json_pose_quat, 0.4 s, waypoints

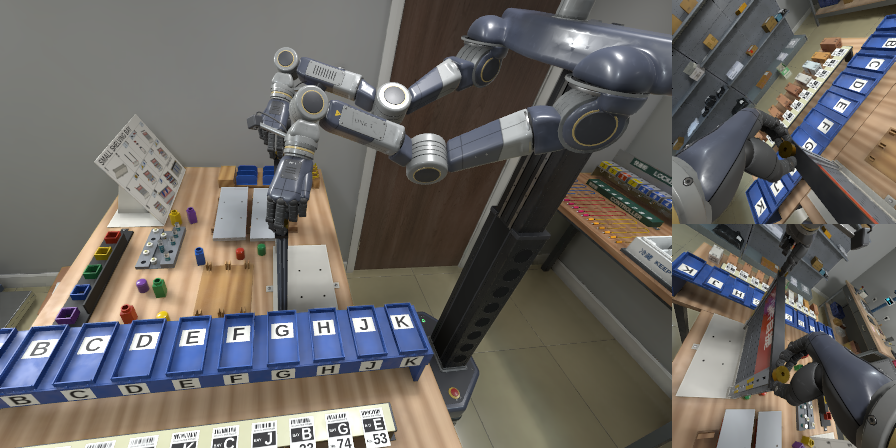R 646 -128 1191, 0 0 -100, 34 94 0, 20, tips 15 29 124, 24 64 125, 6 64 125, -10 42 57, -22 41 52. L 646 191 1190, -1 -1 -100, -34 -94 1, 20, tips 16 -29 124, 23 -65 125, 6 -64 125, -10 -40 60, -21 -40 54. Base. Camera 657 729 1610, -18 -77 -61, -98 15 10
{"right": {"position": [0.646, -0.128, 1.191], "rotation": [0.001, 0.173, 0.985, -0.001], "gripper": 0.020, "thumb": [0.015, 0.029, 0.124], "index": [0.024, 0.064, 0.125], "middle": [0.006, 0.064, 0.125], "ring": [-0.010, 0.042, 0.057], "little": [-0.022, 0.041, 0.052]}, "left": {"position": [0.646, 0.191, 1.190], "rotation": [0.004, 0.985, -0.175, -0.002], "gripper": 0.020, "thumb": [0.016, -0.029, 0.124], "index": [0.023, -0.065, 0.125], "middle": [0.006, -0.064, 0.125], "ring": [-0.010, -0.040, 0.060], "little": [-0.021, -0.040, 0.054]}, "base": [0.000, 0.000, 0.000]}

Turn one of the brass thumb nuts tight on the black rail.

{"right": {"position": [0.644, -0.126, 1.190], "rotation": [0.000, 0.552, 0.834, -0.001], "gripper": 0.005, "thumb": [0.017, 0.044, 0.120], "index": [0.023, 0.057, 0.123], "middle": [0.006, 0.057, 0.122], "ring": [-0.010, 0.042, 0.056], "little": [-0.022, 0.042, 0.051]}, "left": {"position": [0.644, 0.193, 1.190], "rotation": [0.001, 0.833, -0.553, -0.001], "gripper": 0.005, "thumb": [0.016, -0.048, 0.118], "index": [0.022, -0.055, 0.122], "middle": [0.006, -0.056, 0.122], "ring": [-0.010, -0.041, 0.058], "little": [-0.021, -0.041, 0.051]}}
